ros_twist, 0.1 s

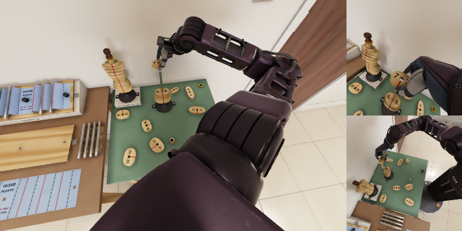R 430 -359 301, 23 35 -91, 83 -56 0, 23, tips 13 15 104, 12 64 105, 5 37 54, -9 36 48, -19 34 44. Base. Head -49 61. Camera 93 -53 681, 32 -37 -87, -76 -65 0

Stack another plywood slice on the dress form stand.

twist: {linear: {x: -0.009, y: 0.008, z: -0.018}, angular: {x: 0.00, y: 0.00, z: 0.04}}
gripper: {position: 0.007}
thumb: {thumb_x: 0.000, thumb_y: 0.000, thumb_z: 0.000}
index: {index_x: 0.000, index_y: 0.000, index_z: 0.000}
middle: {middle_x: 0.000, middle_y: 0.000, middle_z: 0.000}
ring: {ring_x: 0.000, ring_y: 0.000, ring_z: 0.000}
little: {little_x: 0.000, little_y: 0.000, little_z: 0.000}
cmd_vel: {linear: {x: 0.000, y: 0.000}, angular: {z: 0.00}}
head: {pan: 0.00, tilt: 0.00}
